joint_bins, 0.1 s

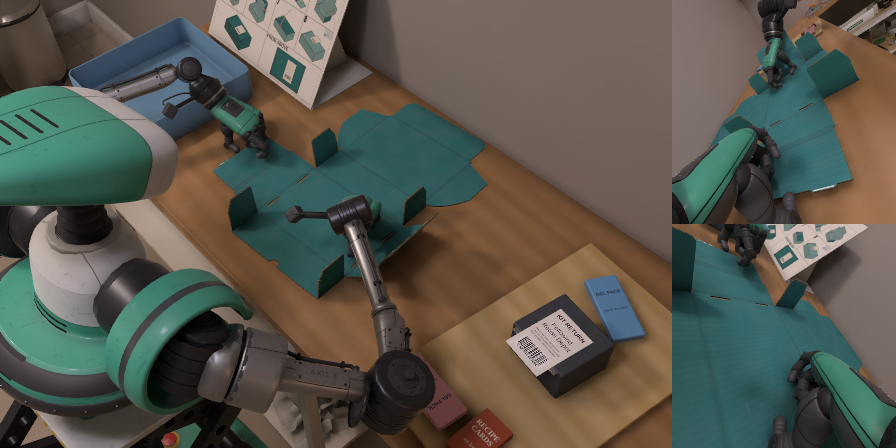R joints 67 48 -66 113 51 -60 24, 523 -73 0, 2 0 -100, 78 62 2, 30, tips 14 16 107, 16 78 108, 6 44 74, -10 40 66, -22 39 60. L joints 57 60 -46 89 108 -67 -63, 535 246 10, 3 -14 -99, -25 96 -14, 30, tips 15 -15 107, 16 -77 107, 6 -43 74, -10 -40 66, -21 -39 60. Torso joints 165. Base. Camera -132 -768 1157, 43 49 -76, 70 -72 -6

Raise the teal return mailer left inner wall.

128 128 128 128 128 128 128 85 128 128 128 128 128 128 128 128 128 128 128 128 128 128 128 130 128 129 130 127 127 132 76 128 127 128 128 128 128 128 128 128 128 128 128 128 128 128 128 128 128 128
